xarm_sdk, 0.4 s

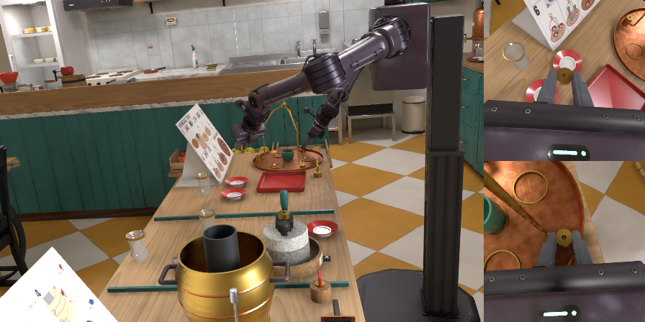R 451 -356 36, 61 -1 -79, -1 -100 0, 23. L 592 153 192, 49 -51 -71, -72 -70 0, 22. Base. Camera 88 1716 651, 29 -91 -30, -96 -28 -10
right.set_servo_cartesian([450.6, -356.0, 36.2, -180.0, -37.7, -0.5])
right.set_gripper_position(174)
left.set_servo_cartesian([592.3, 153.5, 191.8, 179.7, -44.8, -45.5])
left.set_gripper_position(173)
base.move(0.0, 0.0, 0.0)

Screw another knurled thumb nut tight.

right.set_servo_cartesian([453.0, -354.8, 37.2, -179.5, -38.1, -12.6])
right.set_gripper_position(97)
left.set_servo_cartesian([592.4, 153.5, 191.8, 179.7, -44.8, -45.5])
left.set_gripper_position(103)
base.move(0.0, 0.1, 0.0)
